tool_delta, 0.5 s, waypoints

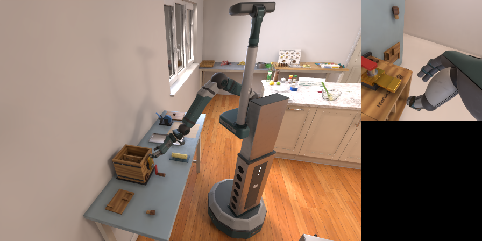R -196 691 798, -84 50 20, -24 -2 -97, 47, tips 15 16 124, 21 78 126, 5 78 125. Base. Camera 908, -2 51 86, 100 4 0

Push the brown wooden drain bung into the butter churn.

R487471509505502502491t500505500i500494500m499495500 B500500500
